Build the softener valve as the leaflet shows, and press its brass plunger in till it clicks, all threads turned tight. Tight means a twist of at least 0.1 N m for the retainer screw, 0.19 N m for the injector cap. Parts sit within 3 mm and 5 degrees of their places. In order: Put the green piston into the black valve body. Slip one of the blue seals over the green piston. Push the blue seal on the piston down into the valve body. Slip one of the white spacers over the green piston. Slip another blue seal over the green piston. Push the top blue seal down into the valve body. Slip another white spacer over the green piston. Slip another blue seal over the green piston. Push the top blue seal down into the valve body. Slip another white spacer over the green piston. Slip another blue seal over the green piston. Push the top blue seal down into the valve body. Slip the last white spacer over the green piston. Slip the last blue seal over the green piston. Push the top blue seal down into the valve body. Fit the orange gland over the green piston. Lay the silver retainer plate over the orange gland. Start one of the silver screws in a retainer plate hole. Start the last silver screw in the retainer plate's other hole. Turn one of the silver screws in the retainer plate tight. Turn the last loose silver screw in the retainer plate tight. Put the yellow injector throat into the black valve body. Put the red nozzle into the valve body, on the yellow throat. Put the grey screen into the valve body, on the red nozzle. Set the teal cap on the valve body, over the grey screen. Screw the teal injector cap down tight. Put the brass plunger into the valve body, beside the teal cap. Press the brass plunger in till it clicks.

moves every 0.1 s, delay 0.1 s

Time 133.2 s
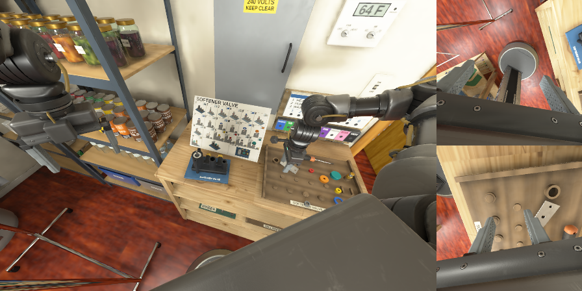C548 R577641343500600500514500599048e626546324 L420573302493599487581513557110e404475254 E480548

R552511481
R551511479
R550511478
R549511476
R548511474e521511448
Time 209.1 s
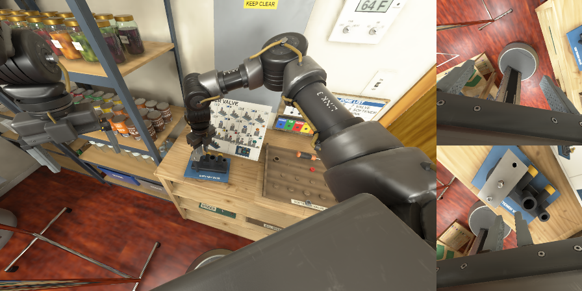C548 R484627352500600500568500573019e540533347 L420573302493599487581513557110e404475254 E480548

R525501500500480500500
R526500500500480500500
R530501501500481500500
R538502501500481500500e533494500
R546502500500481499500
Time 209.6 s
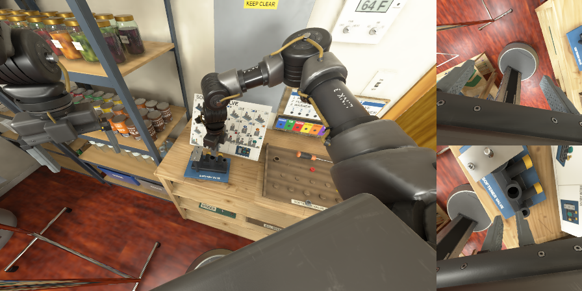C548 R498627352500600500539500592022e553532349 L420573302493599487581513557110e404475254 E480548

R553501500500481499500
R556503499500482500500
R558504497500481500500
R558506495500481500500e553501488
R556507494500481500500
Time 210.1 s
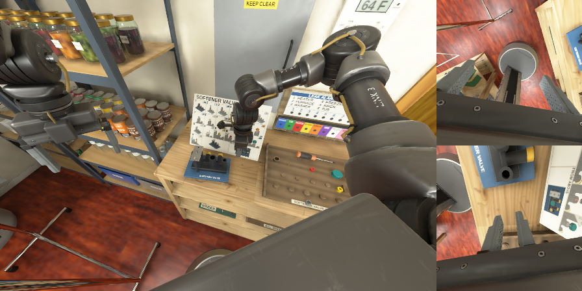C548 R525629352500600500506500600022e579531347 L420573302494599487581513557110e404475254 E480548

R555508492500481499500e554511483
R556510490500481499500e556518479
R555510489500481500500e553518475
R555511489500481500500
R555511488500481499500
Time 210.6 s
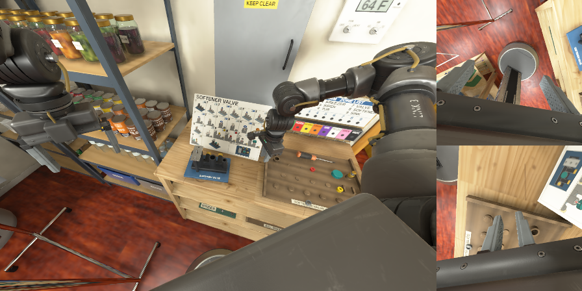C548 R554633348499600500472499596022e607536337 L420573302494599487581512557110e404475254 E480548

R555511487500481499500
R554510486500481499500
R554511484500481500500
R553511482500481500500
R552511480500481499500
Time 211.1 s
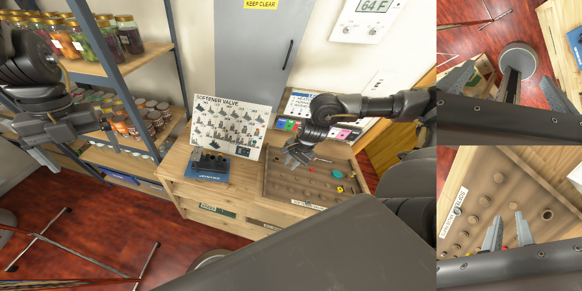C548 R582639341500600500441500581022e632546317 L420573302494599487581513557110e404475254 E480548

R551511478500480499500
R550511476500480500500
R549511474500481500500e523515444 Le501500500
R549511472500481499500e519503447
R551511470500480499500e515494449
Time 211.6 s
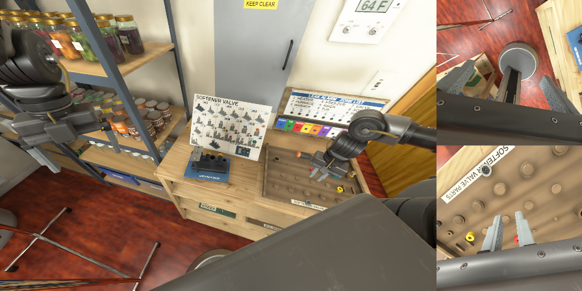C548 R608645330499600500418499557022e648557289 L420573302493599487581513557110e404475254 E480548

R549510470501480499500e511493451
R546510470501481499500e508494452
R544510471500482500500e505497458
R541509473500483500500e502497464
R536508477500485500500e501498472
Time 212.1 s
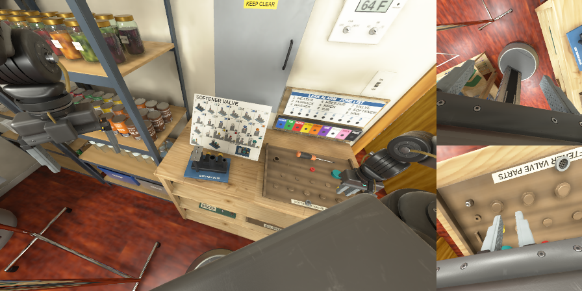C548 R633650314500600500404500526022e654554264 L420573302493599487581513557110e404475254 E480548

R528506481500488500500e500498478
R522506485500490500500
R517504489500493499500
R511502493500495499500
R506501496
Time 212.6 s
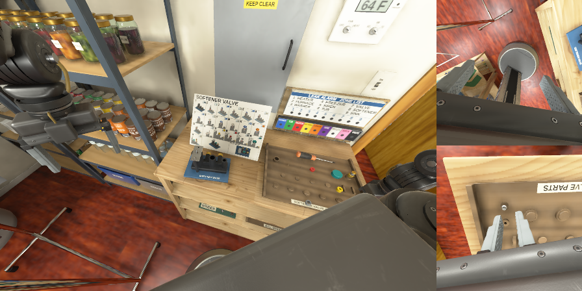C548 R648654305500600500400500506022e654553253 L420573302493599487581513557110e404475254 E480548

hold
hold
hold
R499504500
R499508500
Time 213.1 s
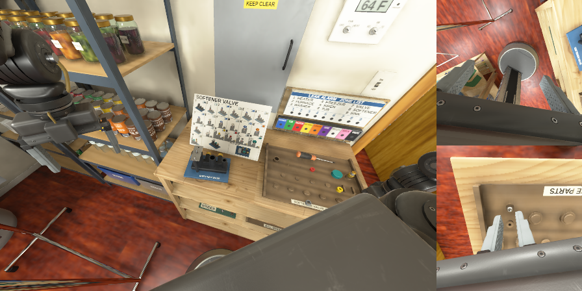C548 R649654304500600500400500504022e654553252 L420573302493599487581513557110e404475254 E480548

R500513500
R500517500
R500516500
R500512500e500505504
R500508500e500505502
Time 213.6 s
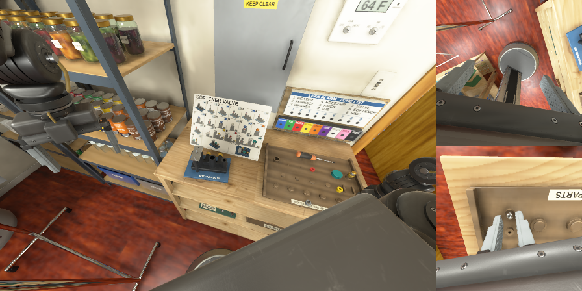C548 R649661304500600500400500504022e654554255 L420573302493599487581513557110e404475254 E480548

R499505499e500503501
Re500502500 Le498498502
R500501500
hold
hold
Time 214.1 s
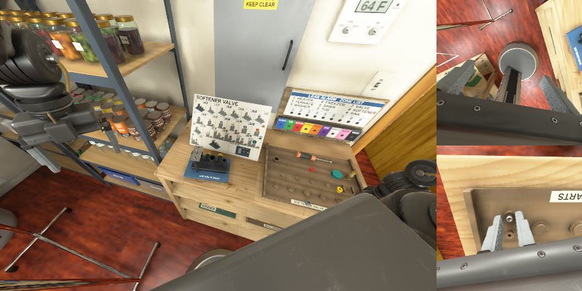C548 R649664304500600500400500504022e654556256 L420573302493599487581513557110e404475254 E480548

hold
R500499500500500500478
hold
hold
hold
hold
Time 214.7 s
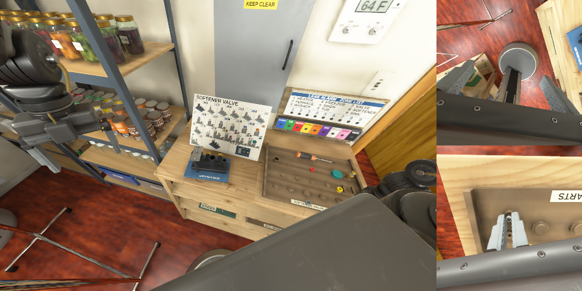C548 R649663304500600500400500504010e654556256 L420573302493599487581513557110e404475254 E480548

hold
R499498499
R500494499
R500487500500499500500
R499480500500498500500
R494474503500494500500
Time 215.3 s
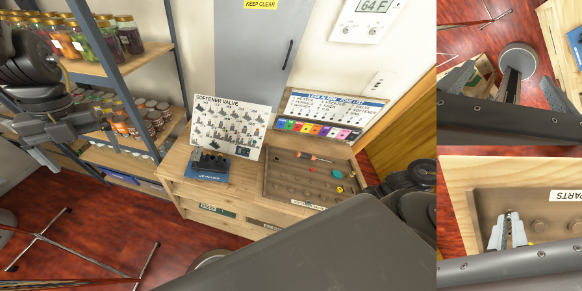C548 R649661304500600500400500503009e654555255 L420573302493599487581513557110e404475254 E480548

R487470508500488500500
R478472514500484500500e500496506
R471478519500481500500
R467483523500480500500
R464488524499480500500e499492534
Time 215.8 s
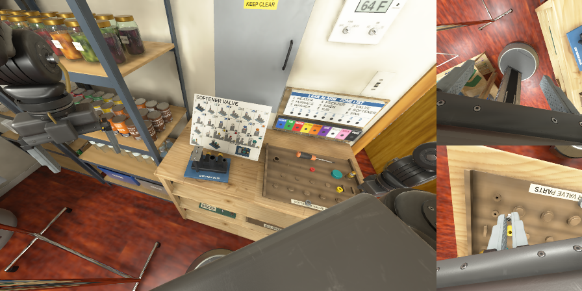C548 R641647309500600501402500482009e654552256 L420573302493599487581513557110e404475255 E480548

R463491524499481500500e498495537
R462493523500481500500
R462493524500480500500
R463493523500480501500
R463493523500481501500
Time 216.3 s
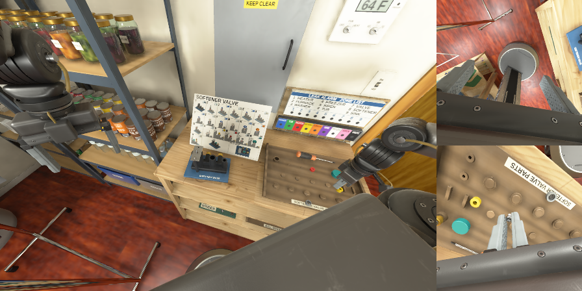C548 R622642321501600500414501448009e652551275 L420573302493599487581513557110e404475254 E480548

R462493523500481500500
R461493521500480500500
R461493520500480500500
R460492519500480500500
R460492518500480500500
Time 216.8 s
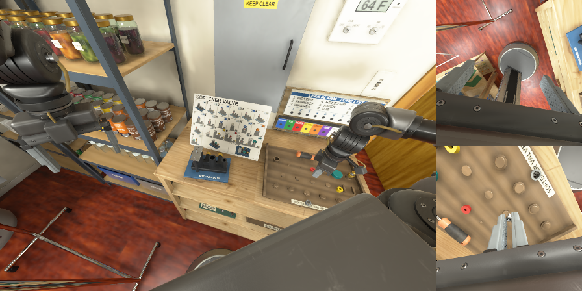C548 R602639332500600500438500422009e646554295 L420573302493599487581513557110e404475254 E480548

R460492517500481500500e477500540 Le499500500
R459493516500481500500e475495541
R458493515500480500500e472493539
R458493513500480500500e471490537
R458493511500481500500e467487535
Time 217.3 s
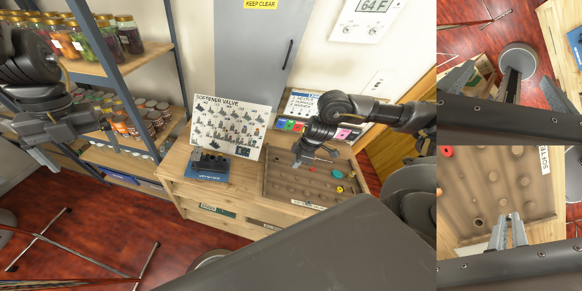C548 R581635341500600500469500405009e633553316 L420573302493599487581513557110e404475254 E480548

R458492510500481500500e464482534
R457492509500481501500e462479531
R457492509500481501500e462477528
R458493509500480500500e460476526
R457493509500480500500e454475525
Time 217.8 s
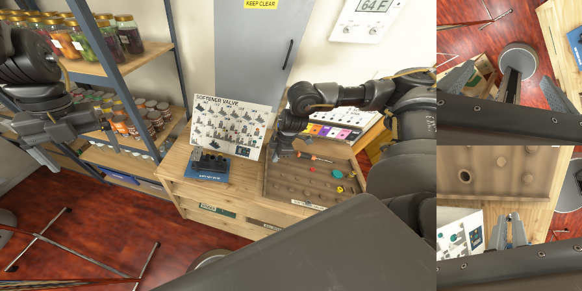C548 R559631346500600500503500400009e615544333 L420573302493599487581513557110e404475254 E480548

R457493509500481500500e456476521
R457493509500481501500e456485518
R457494509500480500500e458491516
R457495510500480500500e458493514
R457496511500480500500
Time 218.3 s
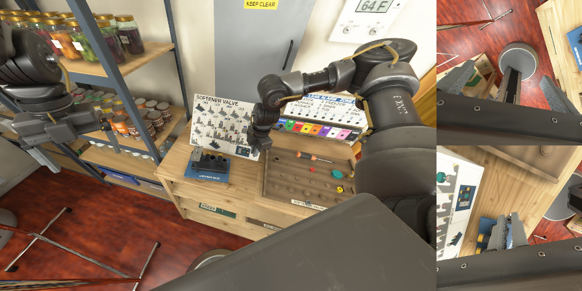C548 R537628351500600500538500408009e592534344 L420573302493599487581513557110e404475254 E480548

R457496512500481501500
R457498511500481501500
R458499512500481500500
R458499512500480500500
R458499513501480500500
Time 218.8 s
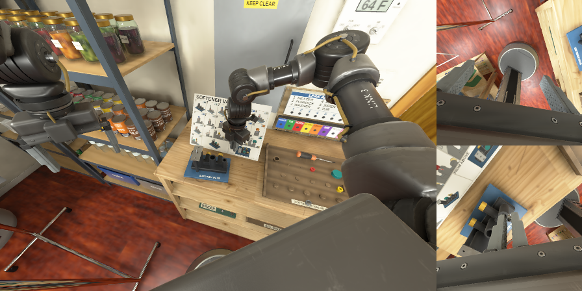C548 R515626357500600500568500427009e569532349 L420573302493599487581513557110e404475254 E480548

R458500513501481500500
R459500512500482500500
R462500511500483501500
R466499510500484501500
R472500509501486500500
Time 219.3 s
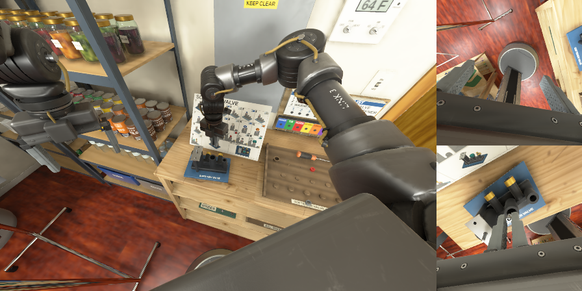C548 R493626364500600500589500454009e547532348 L420573302493599487581513557110e404475254 E480548

R476500508501488500500
R479500507500490500500
R483500505500493500500
R486501504501495500500
R487502504
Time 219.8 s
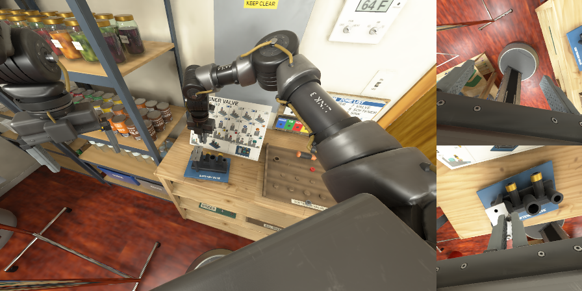C548 R481626367500600500596500473009e533533346 L420573302493599487581513557110e404475254 E480548

R488505504500499500500
R490509503
R493512502
R497513501
R499512500
